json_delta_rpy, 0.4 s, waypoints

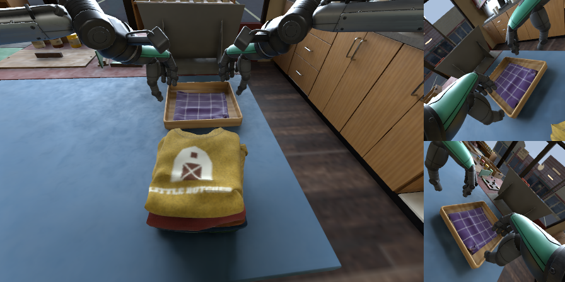R 658 -118 144, 16 8 -98, 87 47 18, 51, tips 15 14 124, 21 79 125, 4 80 125, -13 80 122, -28 82 109. L 644 60 141, 14 -9 -99, -88 44 -17, 51, tips 15 -14 124, 21 -79 125, 4 -80 125, -13 -80 122, -28 -83 110. Base. Head -6 30. Camera 204 -10 379, 70 -9 -71, -10 -99 3

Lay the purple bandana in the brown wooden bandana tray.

{"right": {"position": {"x": -17.4, "y": -21.5, "z": 44.0}, "rotation": {"roll": 0.0, "pitch": 0.1, "yaw": 0.0}, "grip": 0.66, "thumb": {"thumb_x": -0.1, "thumb_y": -5.9, "thumb_z": 0.0}, "index": {"index_x": 0.0, "index_y": 5.8, "index_z": 0.0}, "middle": {"middle_x": 0.0, "middle_y": 5.9, "middle_z": 0.0}, "ring": {"ring_x": 0.0, "ring_y": 5.9, "ring_z": 0.0}, "little": {"little_x": 0.9, "little_y": 4.5, "little_z": 0.0}}, "left": {"position": {"x": -16.7, "y": 22.5, "z": 42.7}, "rotation": {"roll": 0.0, "pitch": -0.3, "yaw": 0.0}, "grip": 0.67, "thumb": {"thumb_x": -0.1, "thumb_y": 6.2, "thumb_z": 0.0}, "index": {"index_x": 0.0, "index_y": -6.3, "index_z": 0.0}, "middle": {"middle_x": 0.0, "middle_y": -5.9, "middle_z": 0.0}, "ring": {"ring_x": 0.0, "ring_y": -6.3, "ring_z": 0.0}, "little": {"little_x": 0.4, "little_y": -4.2, "little_z": 0.0}}, "base": {"forward": 0.0, "left": -0.1, "turn_left": 0.0}, "head": {"pan": 0.1, "tilt": -0.2}}
